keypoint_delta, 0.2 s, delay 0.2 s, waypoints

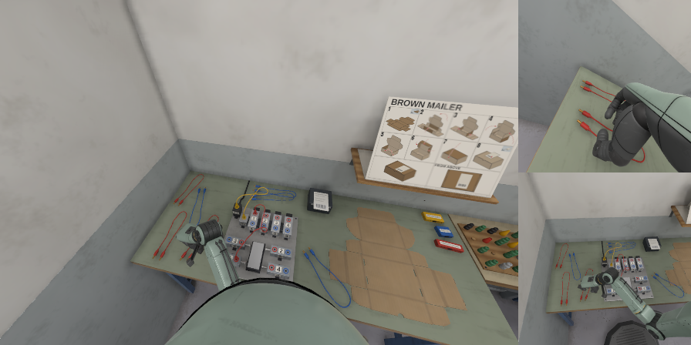R -292 813 330, -2 100 0, -88 -2 48, 14, tips 22 33 129, 23 79 130, 8 52 89, -13 48 80. Base. Head 7 46. Camera 893, 0 72 70, 100 0 0

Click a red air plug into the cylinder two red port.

R489518490498499482494501492t500500500i500500500m500500500r500500500 B500500500
